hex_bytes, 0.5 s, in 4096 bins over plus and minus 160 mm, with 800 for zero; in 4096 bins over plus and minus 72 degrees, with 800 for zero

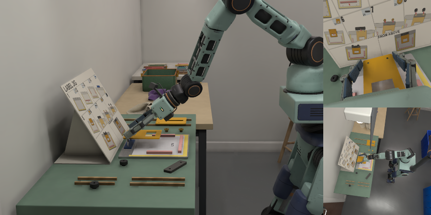R -124 450 1565, -80 60 7, 8 0 100, 104. Base. Camera 514, 0 23 97, 100 2 0

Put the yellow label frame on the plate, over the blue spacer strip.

78880085080080080050C800800800
